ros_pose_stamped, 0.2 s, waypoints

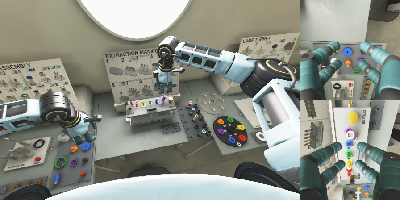R 504 -106 261, -2 0 -100, -99 -10 2, 25, tips 19 -21 131, 19 19 130, -19 17 130, -19 -17 130. L 317 244 220, 0 0 -100, -99 -12 0, 32, tips 19 24 131, 19 -24 131, -19 -24 131, -19 23 131. Base. Head -5 55. Camera 126 -5 717, 57 -5 -82, -9 -100 0
right_pose: {position: {x: 0.5044, y: -0.1064, z: 0.2609}, orientation: {x: 0.743, y: -0.669, z: -0.009, w: 0.007}}
right_gripper: {position: 0.0245}
right_thumb: {thumb_x: 0.0185, thumb_y: -0.0212, thumb_z: 0.1305}
right_index: {index_x: 0.0186, index_y: 0.0195, index_z: 0.1305}
right_middle: {middle_x: -0.0186, middle_y: 0.0172, middle_z: 0.1302}
right_ring: {ring_x: -0.0186, ring_y: -0.0168, ring_z: 0.1302}
left_pose: {position: {x: 0.3171, y: 0.2440, z: 0.2199}, orientation: {x: 0.749, y: -0.662, z: 0.003, w: 0.000}}
left_gripper: {position: 0.0319}
left_thumb: {thumb_x: 0.0191, thumb_y: 0.0239, thumb_z: 0.1311}
left_index: {index_x: 0.0186, index_y: -0.0241, index_z: 0.1311}
left_middle: {middle_x: -0.0186, middle_y: -0.0236, middle_z: 0.1308}
left_ring: {ring_x: -0.0186, ring_y: 0.0235, ring_z: 0.1307}
base: {forward: 0.0000, left: 0.0000, turn_left: 0.000}
head: {pan: -0.089, tilt: 0.961}

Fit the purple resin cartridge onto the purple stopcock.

right_pose: {position: {x: 0.4953, y: -0.1535, z: 0.2674}, orientation: {x: 0.740, y: -0.672, z: -0.009, w: 0.008}}
right_gripper: {position: 0.0249}
right_thumb: {thumb_x: 0.0185, thumb_y: -0.0201, thumb_z: 0.1308}
right_index: {index_x: 0.0186, index_y: 0.0204, index_z: 0.1314}
right_middle: {middle_x: -0.0186, middle_y: 0.0204, middle_z: 0.1310}
right_ring: {ring_x: -0.0186, ring_y: -0.0199, ring_z: 0.1312}
left_pose: {position: {x: 0.3170, y: 0.2440, z: 0.2198}, orientation: {x: 0.749, y: -0.662, z: 0.003, w: 0.000}}
left_gripper: {position: 0.0316}
left_index: {index_x: 0.0186, index_y: -0.0239, index_z: 0.1311}
left_middle: {middle_x: -0.0186, middle_y: -0.0232, middle_z: 0.1308}
left_ring: {ring_x: -0.0186, ring_y: 0.0237, ring_z: 0.1307}
base: {forward: 0.0001, left: 0.0000, turn_left: 0.000}
head: {pan: -0.092, tilt: 0.960}
